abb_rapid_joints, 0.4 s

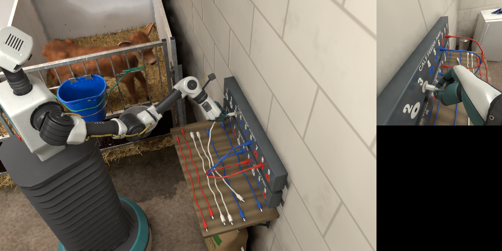R joints 49 1 57 -42 -85 129, 661 -372 209, 66 -18 -73, -43 -89 -17, 0, tips 14 39 123, 17 56 125, 6 44 69, -10 40 61, -21 40 55. Torso joints 427. Base. Camera -126 -1137 1350, 40 54 -74, 76 -64 -5
MoveAbsJ [49.3,1.1,56.7,-41.8,-85.1,128.7], vmax, fine, tool0;
g_MoveTo 0.0;
Set_thumb [14.4,38.7,123.2];
Set_index [16.7,56.1,125.2];
Set_middle [6.1,43.6,69.0];
Set_ring [-9.8,39.9,60.8];
Set_little [-20.9,39.8,55.0];
Set_torso [426.8];
Set_base [0.0,0.0,0.0];

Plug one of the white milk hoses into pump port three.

MoveAbsJ [52.4,1.5,50.7,-41.7,-82.2,130.6], vmax, fine, tool0;
Set_thumb [17.6,59.6,114.3];
Set_index [20.7,33.0,114.2];
Set_middle [6.1,43.6,66.0];
Set_ring [-9.7,40.8,57.1];
Set_little [-21.0,39.8,53.0];
Set_base [-0.1,0.0,0.0];
